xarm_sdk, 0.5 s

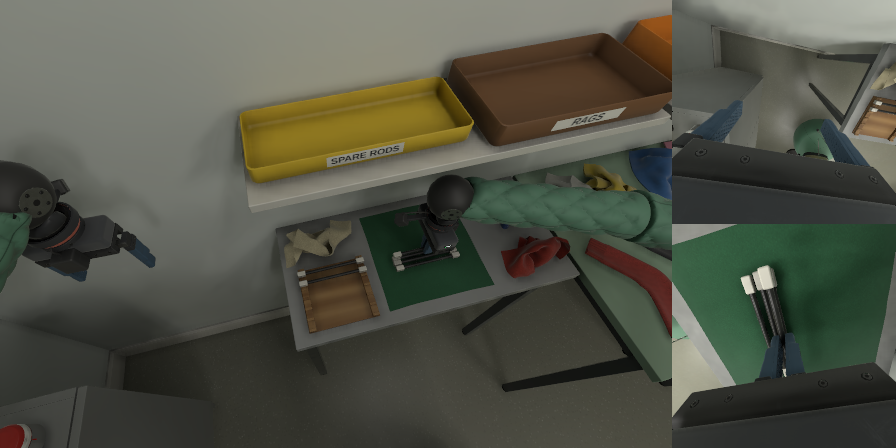R 731 -72 38, 0 0 -100, 100 3 0, 6. L 728 562 239, 0 0 -100, 0 -100 0, 110. Base. Camera 417 211 748, 52 -9 -85, -21 -98 -3
right.set_servo_cartesian([731.3, -72.3, 38.0, -180.0, 0.2, 91.5])
right.set_gripper_position(49)
left.set_servo_cartesian([728.3, 562.1, 239.1, 179.9, 0.1, 0.0])
left.set_gripper_position(850)
base.move(0.0, 0.0, 0.0)

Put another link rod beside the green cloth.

right.set_servo_cartesian([731.3, -73.1, 28.2, -180.0, 0.2, 91.5])
right.set_gripper_position(3)
left.set_servo_cartesian([728.3, 562.0, 239.1, 180.0, 0.1, 0.0])
base.move(-0.1, 0.0, 0.0)
